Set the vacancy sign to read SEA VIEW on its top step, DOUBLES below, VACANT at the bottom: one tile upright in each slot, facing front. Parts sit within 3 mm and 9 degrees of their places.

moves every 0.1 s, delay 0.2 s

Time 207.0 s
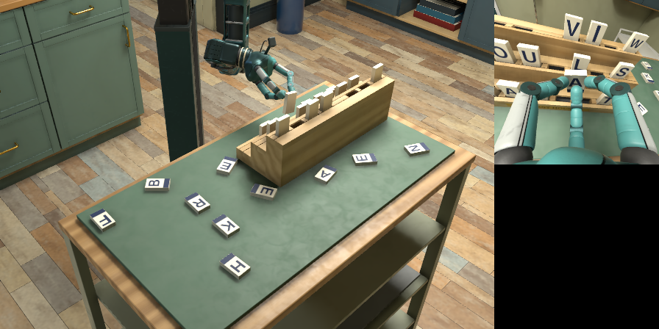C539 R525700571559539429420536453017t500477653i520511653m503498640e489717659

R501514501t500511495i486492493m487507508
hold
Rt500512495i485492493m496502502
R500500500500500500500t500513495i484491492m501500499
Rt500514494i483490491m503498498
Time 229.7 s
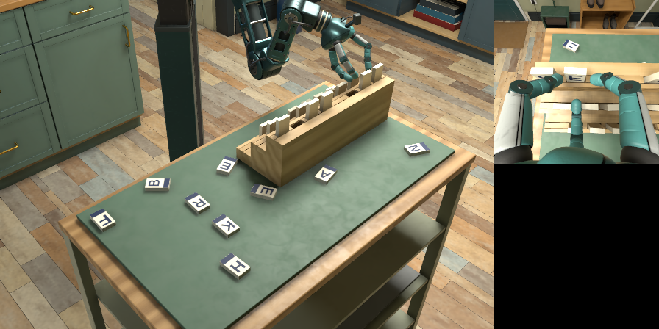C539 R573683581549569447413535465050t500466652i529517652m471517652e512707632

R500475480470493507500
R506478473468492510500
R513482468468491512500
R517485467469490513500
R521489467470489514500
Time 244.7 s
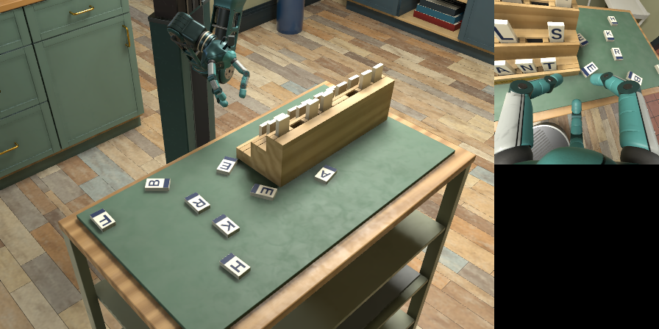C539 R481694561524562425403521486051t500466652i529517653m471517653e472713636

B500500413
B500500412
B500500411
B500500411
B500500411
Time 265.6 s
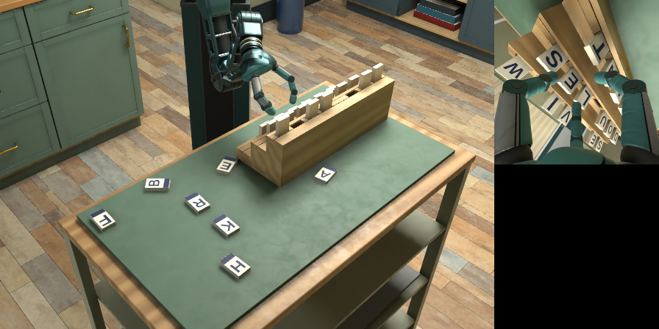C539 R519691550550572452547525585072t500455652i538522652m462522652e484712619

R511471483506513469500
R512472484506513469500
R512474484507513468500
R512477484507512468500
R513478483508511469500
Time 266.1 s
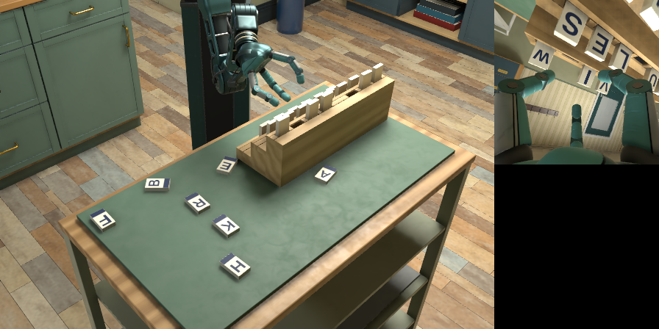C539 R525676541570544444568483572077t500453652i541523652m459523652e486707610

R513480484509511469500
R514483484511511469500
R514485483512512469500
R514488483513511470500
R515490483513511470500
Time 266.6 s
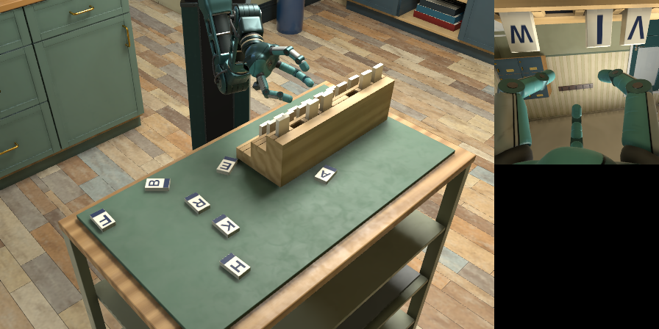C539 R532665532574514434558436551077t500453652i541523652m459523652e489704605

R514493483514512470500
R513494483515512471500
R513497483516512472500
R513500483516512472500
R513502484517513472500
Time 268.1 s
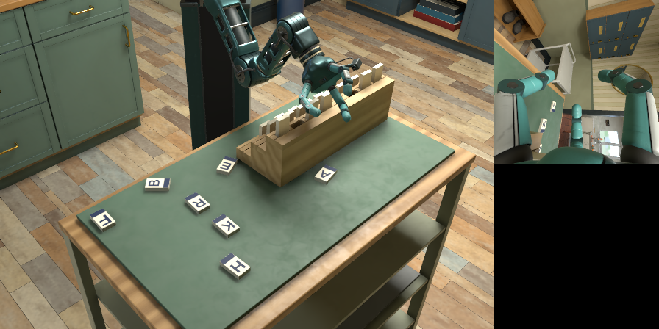C539 R551669509517523404434431471077t500453652i541524652m459523652e504691596

R508517494521517480500
R508518494522518480500
R507519495522519481500
R507520497523519482500
R506520498523520482500
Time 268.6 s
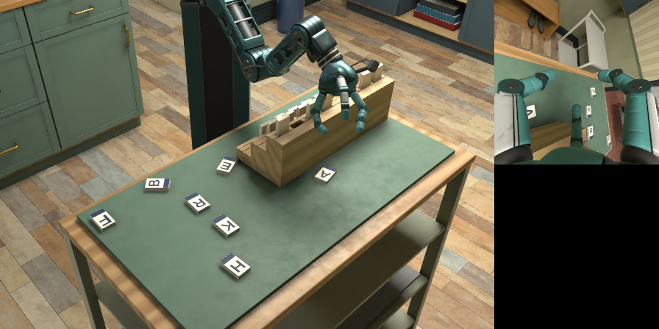C539 R555680505501558419405475480077t500453652i541524652m459523652e509684591

R505521499523520483500
R504522500522520485500
R503524502523521486500
R501526504524522487500
R499528507524522489500
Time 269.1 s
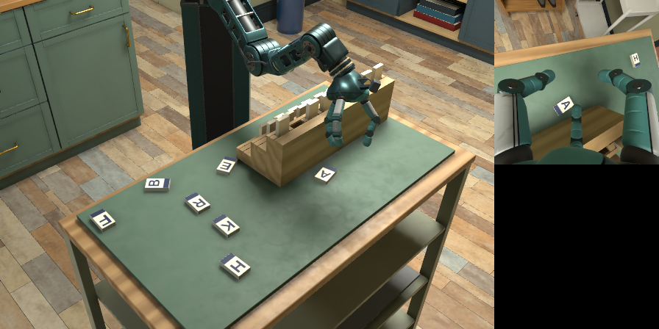C539 R557691506497584446400502509077t500453652i541524652m459523652e510675585

R497531510524522491500
R494534513523521493500
R492535515522518495500
R493532514516512497500
R494526509509507499500
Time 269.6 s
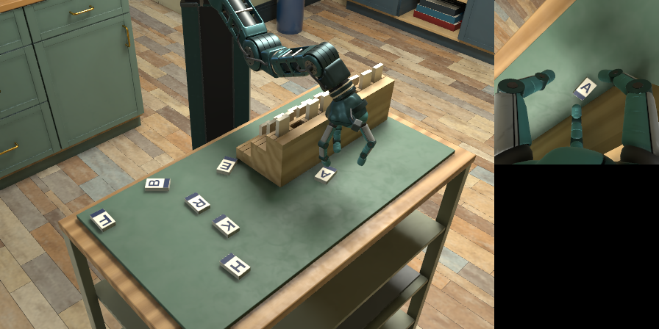C539 R556708512499599487413505548077t500453652i541524652m459523652e509671581

R497516505504503500500
hold
hold
hold
hold
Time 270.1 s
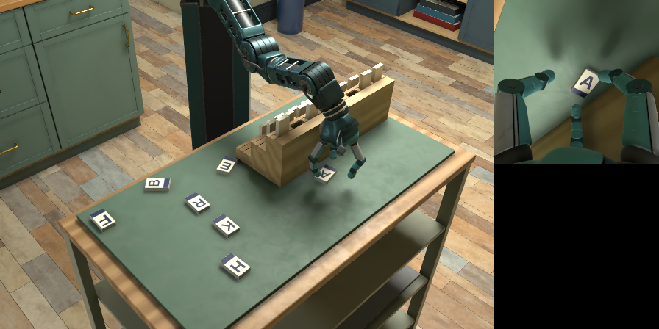C539 R554717515500600500418500557077t500453652i541524652m459523652e507672581

R499500500
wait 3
Rt500515501
Rt500509504
Rt500516500
Rt500519497
Rt500521495
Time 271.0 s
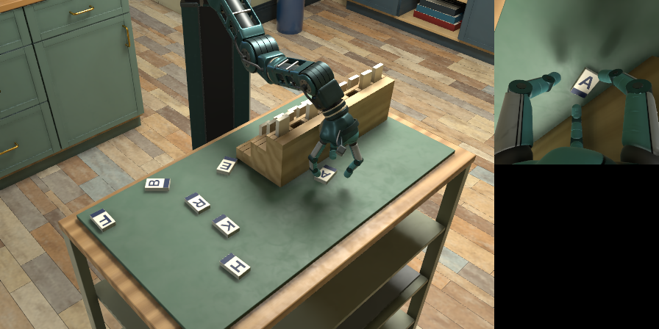C539 R554717515500600500418500557070t500464655i541524652m459523652e507672581

Rt500518496
Rt500517495
Rt500516495
Rt500516494
Rt500515493
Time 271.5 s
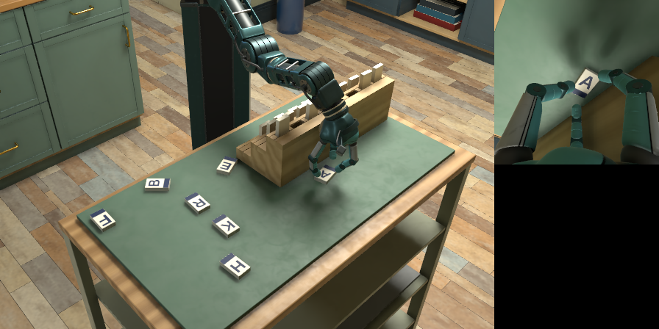C539 R554717515500600500418500557050t500494647i541524652m459523652e507672581

hold
Rt500506497
R500501499
R499509499
R498516499t500501497
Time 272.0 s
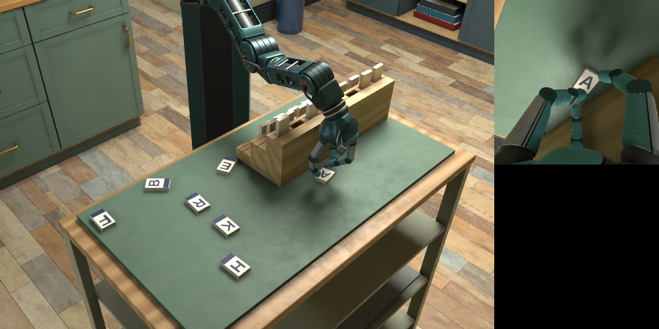C539 R554717515500600500418500557052t500509641i541524652m459523652e507672581

R499513500t500500498
R500505500
Rt500500498
hold
Rt500501497i491495500m509495500
Rt500502497i490494501m510494501
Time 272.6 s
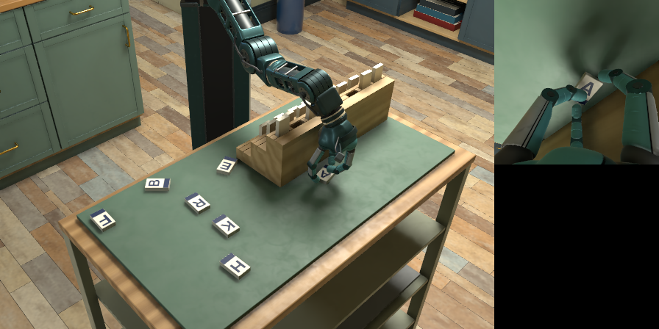C539 R554721515500600500418500557052t500510637i541524652m459523652e507673582

Rt500502497i490494501m510494501
Rt500502496i490494500m510494500
Ri489494499m511494499
Ri489493499m512493499
Ri488493498m512493498
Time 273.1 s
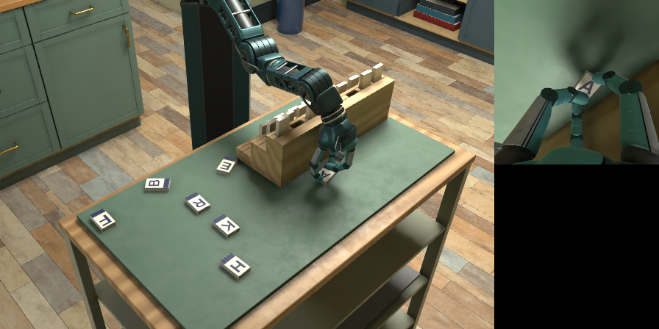C539 R554721515500600500418500557042t500512632i532519654m467519654e507673582

hold
Rt500500501m512493497
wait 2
R500492499
R499480497499501499500
R493469485497502498500
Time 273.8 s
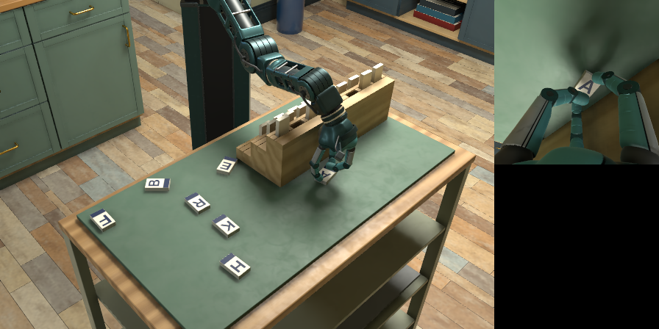C539 R554721515500600500418500557041t500512633i532519655m468519655e507673582

R485466473496503497500
R475465463495503496500
R466469459494503495500
R459472460493503495500
R455474463492503496500
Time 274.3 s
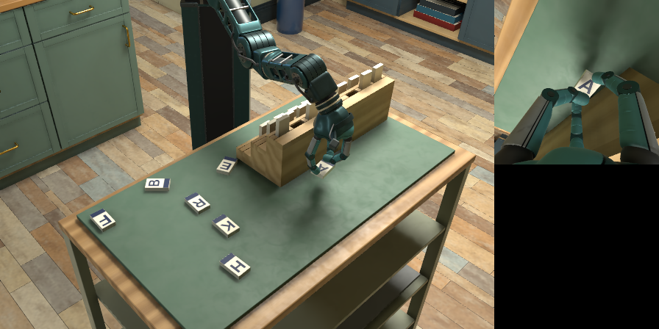C539 R547705503505600494420507560041t500513632i532519655m468519655e502664574

R452476468491503497500
R448479475491502498500
R444486489492499499500
R443493503494497501500
R446502519496496503500
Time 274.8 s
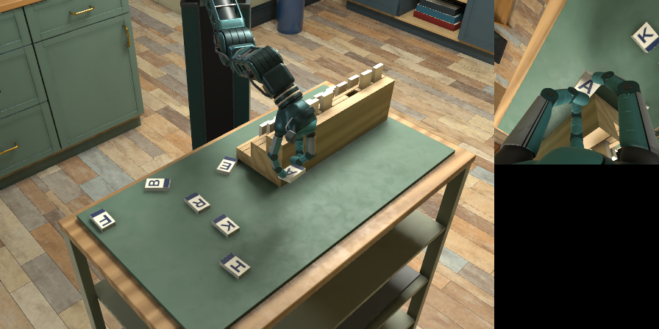C539 R522692486510597479424521561041t500513632i532519655m468519655e487664569

R451509532499495504500
R456515541502495504500
R459517544505496505500
R461519546507497505500
R463521546509498504500
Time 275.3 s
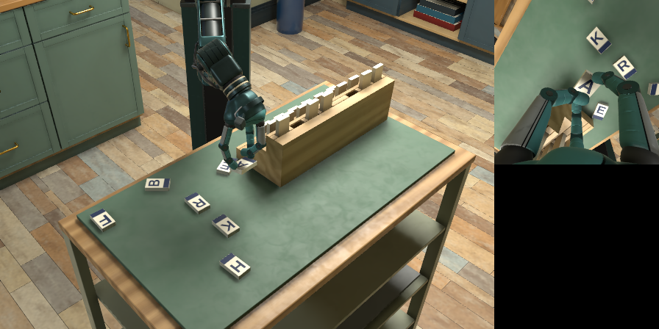C539 R496695499507597476418520554041t500512633i532519655m468519655e473682578

R464525547510500504500
R467527546512501503500
R472531541513502502500
R479533533512503501500
R488533520508502501500
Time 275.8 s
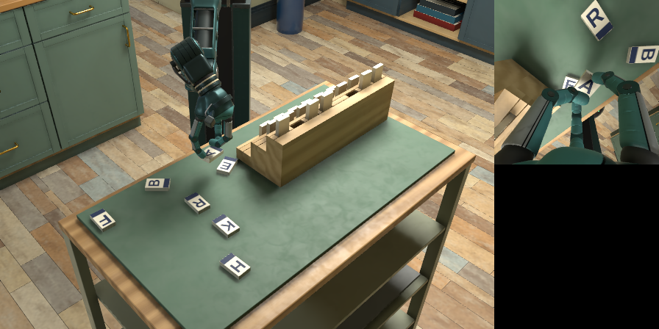C539 R477707523501600491416506554041t500513632i532519655m468519655e465695589

R495528508
R500517501
hold
hold
R500500500
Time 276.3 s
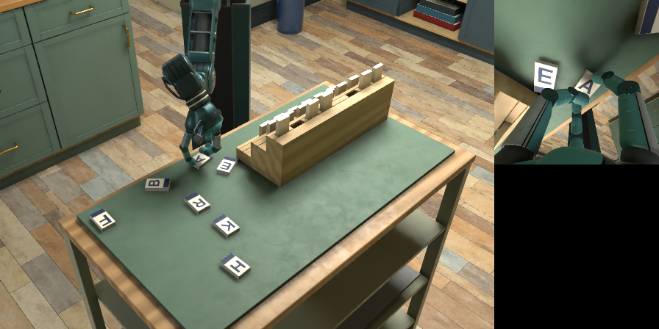C539 R472720530500600500418500557041t500513632i532519655m468519655e464699595

Ri509505500m491505500
Ri513507500m487507500
Rt500500501i513508500m487508500
Ri509505499m491505499
Ri501501498m499501498
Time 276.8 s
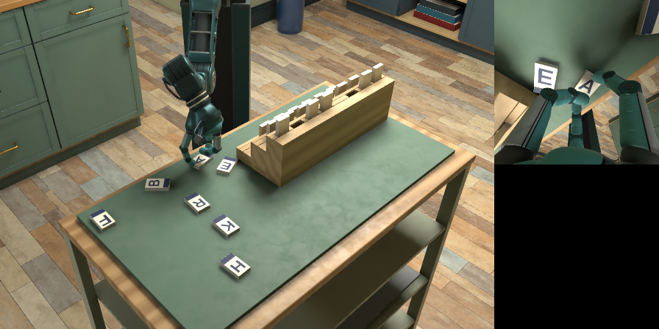C539 R472720530500600500418500557053t500513632i540523655m460523655e464699595

Rt500500498i498499498m502499498
hold
Rt500500498
Rt500500498
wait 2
R500489500t500469519i485492499m514492499
R500478499501501500500t500457522i487492500m513493500
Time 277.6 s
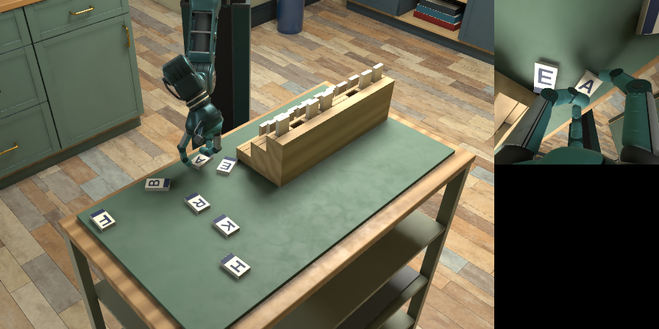C539 R472720530500600500418500557057t500513630i542524653m458524653e464699595

R497469496506505497500t500462517
R494468493513510494500t500476508i496498500
R491476493520514492500t500490502
R490488494525515490500
R491497496526515490500t500499499
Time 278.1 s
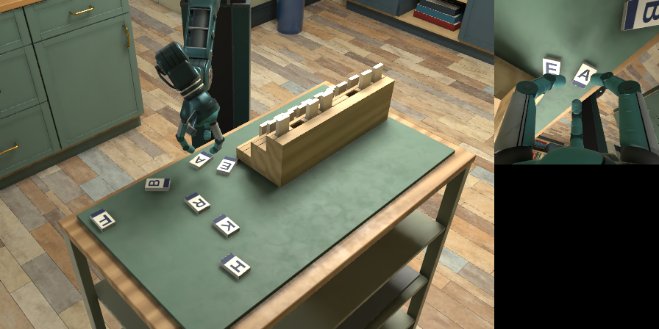C539 R470707528508598516425495566050t500468654i530517653m471517653e460688583

R492500498525515491500
R493503500523514492500
R493507501521513493500
R495518502519512494500
R496528504515511496500
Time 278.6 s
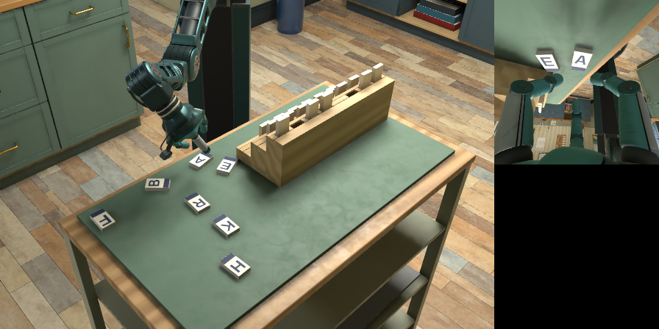C539 R467707528531580551441473577051t500466653i529517653m471517653e453674574

R498532503508507498500
R499528501
R500517500
hold
R500501500500500500500
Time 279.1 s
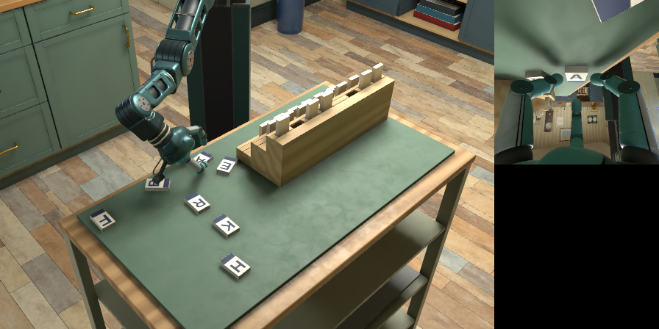C539 R466720530540571559448464578051t500466653i529517653m471517653e451671574

hold
hold
R500499499499501500500t500503500i497498500m503498500
R500499500499502500500t500509500i492495500m508495500
R500499500499502500500t500512500i489493500m511493500
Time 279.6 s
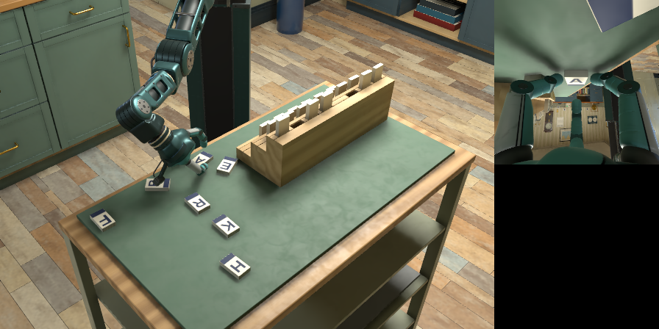C539 R466720530540571558449465578050t500467653i529517653m471517653e451672574

Rt500513500i488493500m512493500
Rt500505498i493496497m507496497
Rt500514494i482489491m517490491
Rt500522488i472484481m524486483
Rt500519491i476486486m517490490
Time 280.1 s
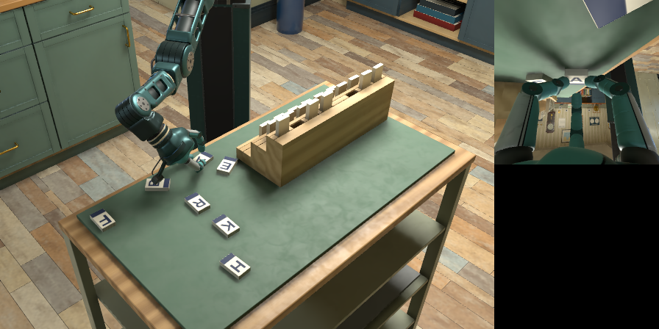C539 R466719529541571557450465580025t500477652i521512653m486508650e451673574

R500499500t500523489i471483482m512493492
R500489500t500526487i468482479m506497497
R502478500499499500500t500524488i470482480m502499499
R508469498494496500500t500518492i477487487m494504505
R516466498488493499500t500512495i484491492m487508509
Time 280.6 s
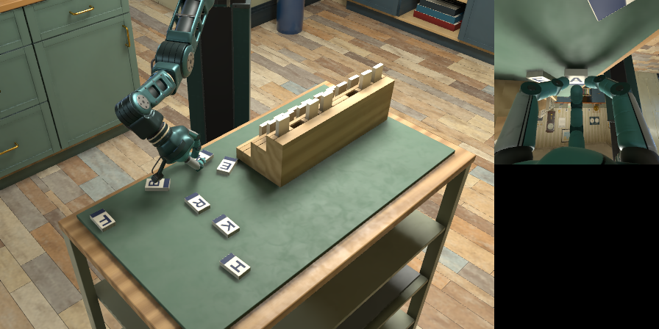C539 R466715529541572557450466580019t500477653i521512653m506496638e451673574

R522465500484491499500
R526467502481489499500t500514495i482490491m495503504
R530468504478489500500t500517493i479488488m503498498
R533469507477488500500t500520490i475486485m508495494
R536467510475487500500t500522489i473484483m509495493
